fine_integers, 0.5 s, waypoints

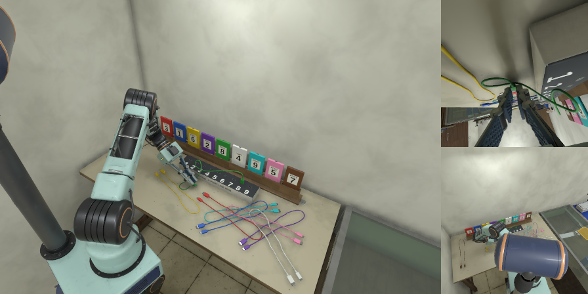R 447 180 31, 10 -81 -58, 99 12 1, 11. Base. Camera -60 -457 865, 57 53 -62, 70 -72 3
44673,17988,3059,15288,17209,-7849,1082,0,0,0

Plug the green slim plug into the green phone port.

44090,19638,2528,13792,18952,-6474,0,2,1,0
